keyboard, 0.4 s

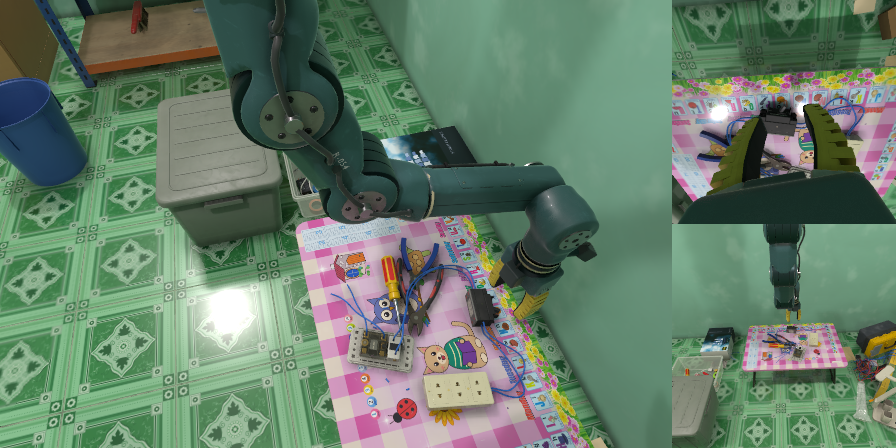R 298 703 340, 0 100 0, 42 0 -91, 51. Base. Camera 1049, -2 81 58, 100 2 0

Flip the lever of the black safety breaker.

> a2 f12 w10 e1 x1
